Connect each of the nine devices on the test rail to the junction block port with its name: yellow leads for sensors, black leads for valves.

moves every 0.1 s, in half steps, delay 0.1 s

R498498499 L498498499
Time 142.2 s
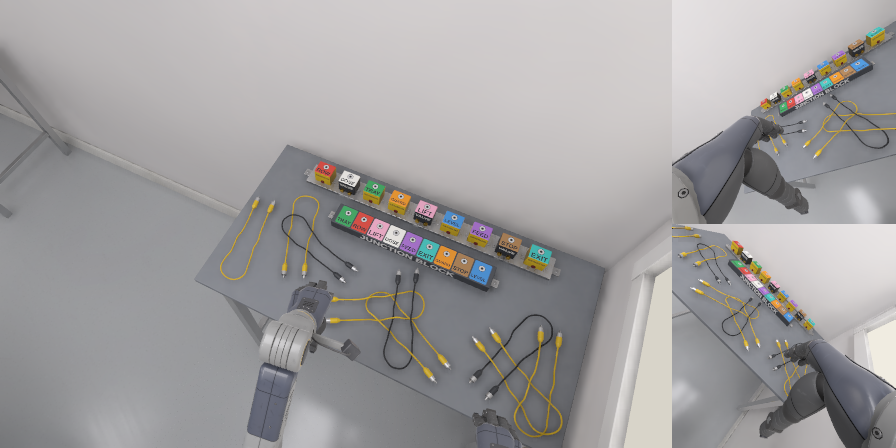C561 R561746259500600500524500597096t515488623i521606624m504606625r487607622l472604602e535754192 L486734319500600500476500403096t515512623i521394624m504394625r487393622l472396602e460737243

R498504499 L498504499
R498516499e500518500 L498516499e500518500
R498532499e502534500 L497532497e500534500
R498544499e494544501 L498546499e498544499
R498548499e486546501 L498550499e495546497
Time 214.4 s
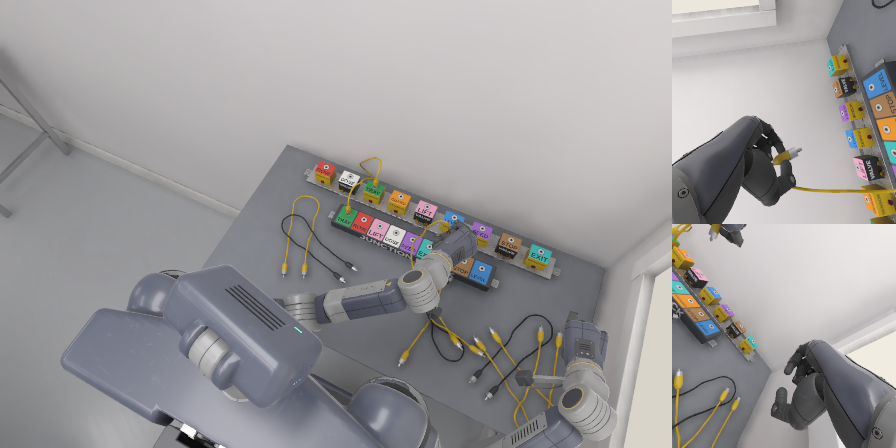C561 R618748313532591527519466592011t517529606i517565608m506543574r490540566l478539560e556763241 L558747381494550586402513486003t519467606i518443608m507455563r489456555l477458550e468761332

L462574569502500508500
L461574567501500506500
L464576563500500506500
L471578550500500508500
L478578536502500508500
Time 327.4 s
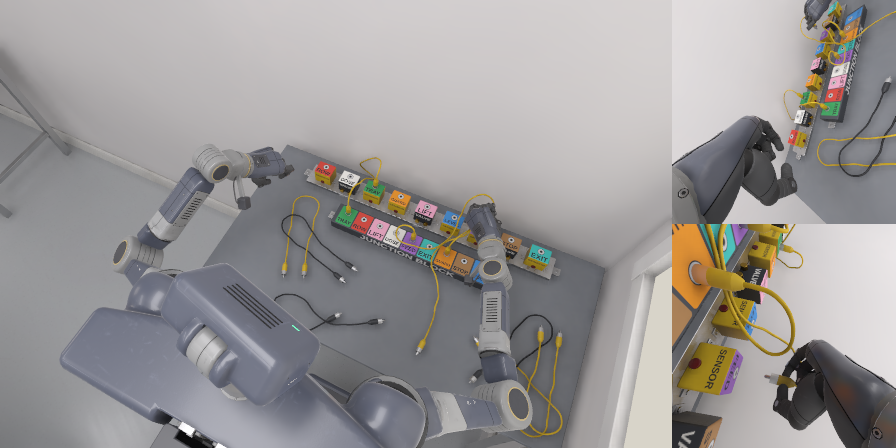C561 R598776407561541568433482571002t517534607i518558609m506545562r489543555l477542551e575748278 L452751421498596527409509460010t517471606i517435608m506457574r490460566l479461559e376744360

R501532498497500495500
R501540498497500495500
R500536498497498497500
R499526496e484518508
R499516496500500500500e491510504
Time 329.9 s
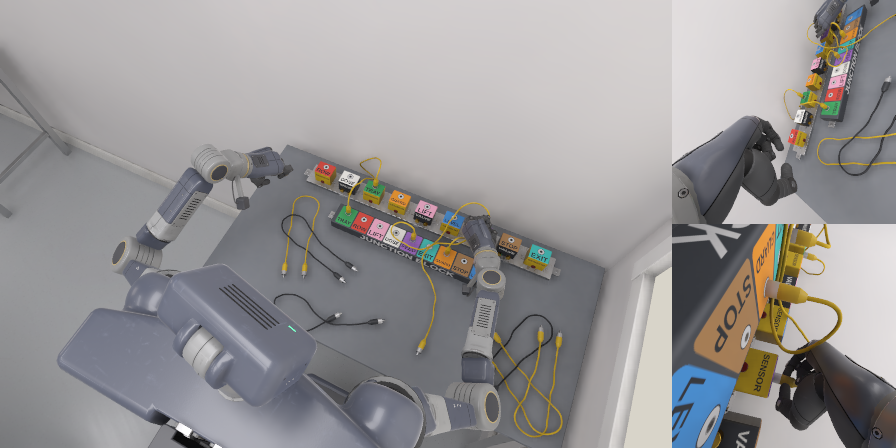C561 R599789406562540568431486571001t515536605i518558608m506545563r489543555l477542551e565759280 L452752421498596527409509460010t517471606i517435608m506457574r490460566l479461559e376744360

R503522495
hold
R503522495
hold
hold
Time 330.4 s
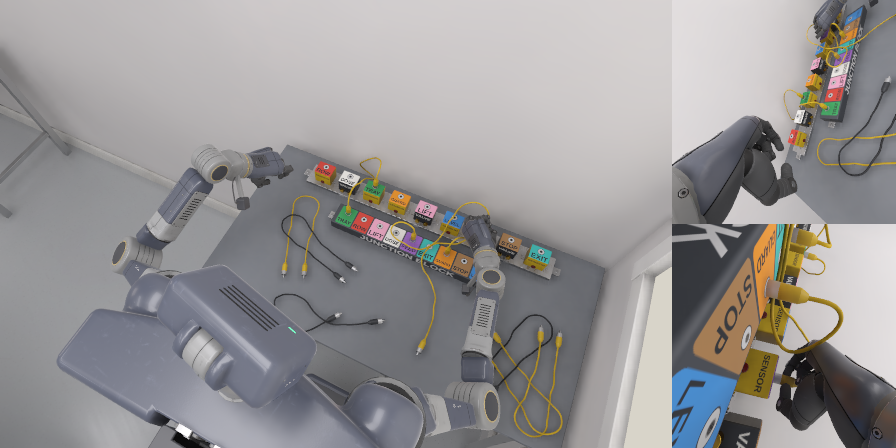C561 R599789406562540568431486571001t514536605i518558608m506545563r489543555l477542551e565759281 L452751420498596527409509461010t517471606i517435608m506457574r490460566l479461559e376744360

R503512495
R501504496
R501498496
R501492496
hold
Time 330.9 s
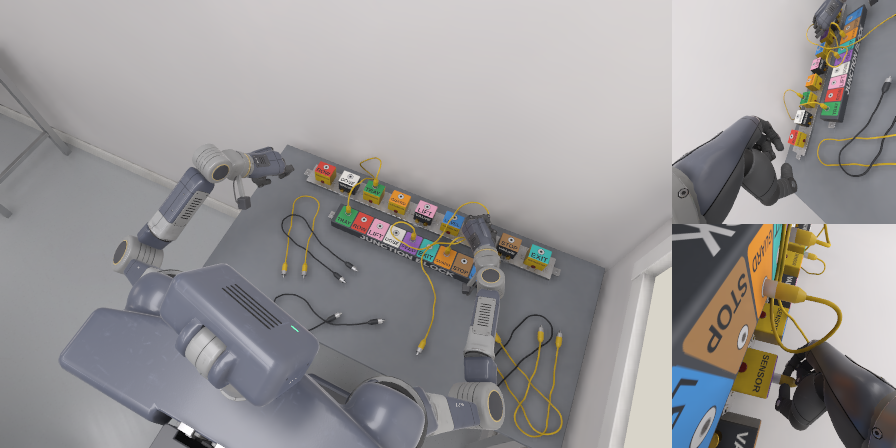C561 R599789406562541567431487572001t516536605i518558608m506545563r489543555l477542551e567758280 L453752421498596527409509461010t517471606i517435608m506457574r490460566l479461559e376744360

R499492496t505524484
hold
R499494496
hold
hold
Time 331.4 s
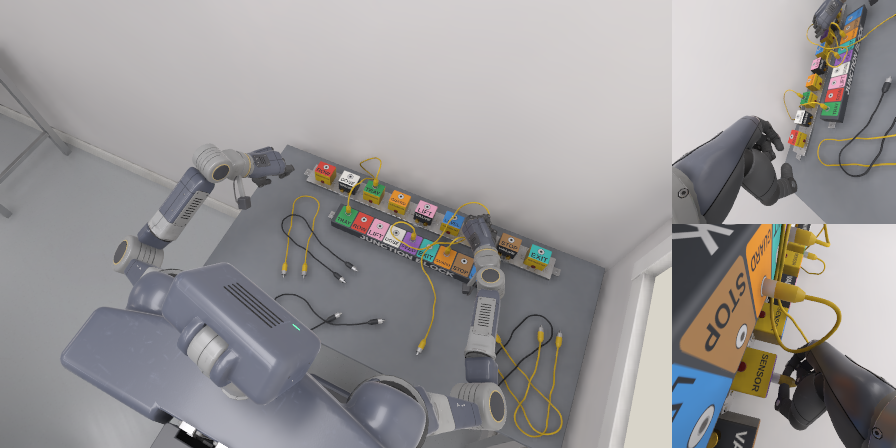C561 R599789406562541567431486572001t516536606i518558608m506545563r489543555l477542551e567758280 L452751421498596527409509460010t517471606i517435608m506457574r490460566l479461559e376744360

Rt502513493i503487493
Rt499500500i500499500
Rt500499500i500501500
Rt500497500i500502499
Rt500497499i500502499
Rt500494500i500505499m500499503r500499502l500499502
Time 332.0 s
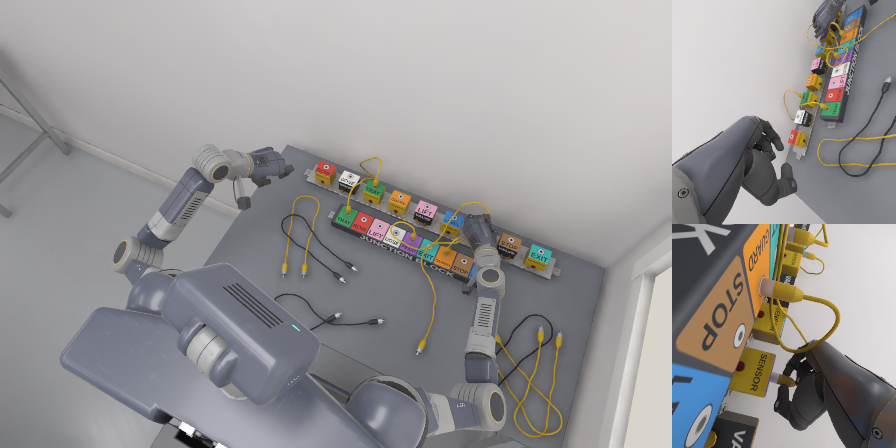C561 R599788406562541567432486572005t516533606i518561608m506545563r489543555l477542551e567757280 L452751421498596527409509460010t517471606i517435608m506457574r490460566l479461559e376744360

Rt501497500i500505499m500499507r500498506l500499503
Rm500498507r500499504l501499503
Ri500501500m500500506r501497504l501498505
Rm500500504r501498504l501499503e491510504
Rm500500503l500500503e481518507
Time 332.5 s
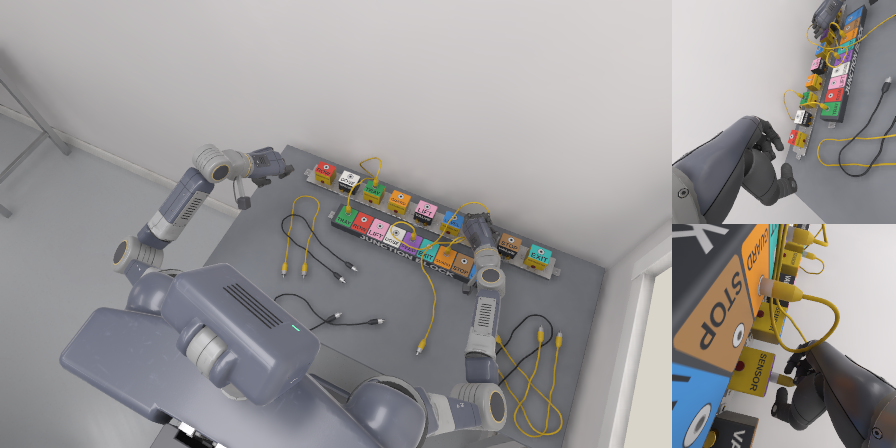C561 R599788406562541567431486572011t517529606i518566607m506543571r490540561l478540556e566758280 L452751421498596527409509460010t517471606i517435608m506457574r490460566l479461559e376744360

Rm500500502r500500502l500500502e475520508
R498498499r500500502e474520511
Rr500501502l501499502e474520511
R499498496e480516509
R497494495e490508502
